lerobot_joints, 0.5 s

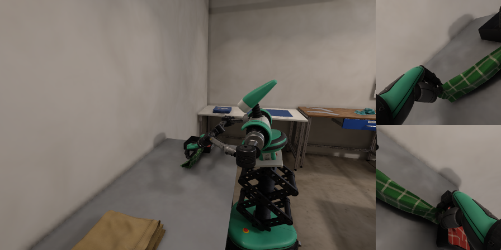R joints 91 17 -85 118 32 -103 94, 475 56 79, 20 0 -98, 98 -5 20, 0, tips 14 48 120, 19 59 125, 4 57 124, -12 53 122, -28 55 109. L joints 97 92 -88 138 47 -54 57, 487 276 90, 22 -1 -98, -97 6 -22, 0, tips 18 -49 121, 20 -61 127, 4 -53 124, -13 -50 122, -27 -52 110. Torso joints 167. Base. Camera 23 1377 681, 38 -88 -29, -92 -40 -1
{"right_j1.pos": 91.1, "right_j2.pos": 17.4, "right_j3.pos": -85.4, "right_j4.pos": 117.5, "right_j5.pos": 31.6, "right_j6.pos": -102.7, "right_j7.pos": 93.8, "right_grip.pos": 0, "right_thumb_x.pos": 13.5, "right_thumb_y.pos": 48.3, "right_thumb_z.pos": 120.5, "right_index_x.pos": 19.1, "right_index_y.pos": 59.3, "right_index_z.pos": 125.2, "right_middle_x.pos": 3.7, "right_middle_y.pos": 57.4, "right_middle_z.pos": 124.1, "right_ring_x.pos": -12.4, "right_ring_y.pos": 53.1, "right_ring_z.pos": 121.9, "right_little_x.pos": -27.9, "right_little_y.pos": 55.2, "right_little_z.pos": 108.9, "left_j1.pos": 97.4, "left_j2.pos": 91.8, "left_j3.pos": -88.5, "left_j4.pos": 137.8, "left_j5.pos": 47.3, "left_j6.pos": -53.8, "left_j7.pos": 57.1, "left_grip.pos": 0, "left_thumb_x.pos": 17.5, "left_thumb_y.pos": -49.0, "left_thumb_z.pos": 121.1, "left_index_x.pos": 20.1, "left_index_y.pos": -60.6, "left_index_z.pos": 126.6, "left_middle_x.pos": 3.9, "left_middle_y.pos": -52.9, "left_middle_z.pos": 124.0, "left_ring_x.pos": -12.6, "left_ring_y.pos": -50.3, "left_ring_z.pos": 121.8, "left_little_x.pos": -27.4, "left_little_y.pos": -52.3, "left_little_z.pos": 109.5, "t1.pos": 167.1, "forward.pos": 0.0, "left.pos": 0.0, "turn_left.pos": 0.0}

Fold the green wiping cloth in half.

{"right_j1.pos": 91.1, "right_j2.pos": 17.3, "right_j3.pos": -85.1, "right_j4.pos": 117.6, "right_j5.pos": 32.1, "right_j6.pos": -102.6, "right_j7.pos": 93.3, "right_grip.pos": 0, "right_thumb_x.pos": 18.9, "right_thumb_y.pos": 69.5, "right_thumb_z.pos": 108.9, "right_index_x.pos": 19.5, "right_index_y.pos": 40.0, "right_index_z.pos": 117.3, "right_middle_x.pos": 4.2, "right_middle_y.pos": 51.0, "right_middle_z.pos": 121.4, "right_ring_x.pos": -12.5, "right_ring_y.pos": 53.1, "right_ring_z.pos": 121.9, "right_little_x.pos": -27.8, "right_little_y.pos": 55.2, "right_little_z.pos": 108.9, "left_j1.pos": 97.6, "left_j2.pos": 91.8, "left_j3.pos": -88.0, "left_j4.pos": 138.2, "left_j5.pos": 48.4, "left_j6.pos": -55.4, "left_j7.pos": 56.9, "left_grip.pos": 0, "left_thumb_x.pos": 19.6, "left_thumb_y.pos": -70.1, "left_thumb_z.pos": 108.8, "left_index_x.pos": 19.6, "left_index_y.pos": -38.4, "left_index_z.pos": 117.5, "left_middle_x.pos": 4.8, "left_middle_y.pos": -47.4, "left_middle_z.pos": 121.5, "left_ring_x.pos": -12.6, "left_ring_y.pos": -50.2, "left_ring_z.pos": 121.8, "left_little_x.pos": -27.3, "left_little_y.pos": -52.3, "left_little_z.pos": 109.5, "t1.pos": 167.1, "forward.pos": 0.0, "left.pos": -0.1, "turn_left.pos": 0.0}
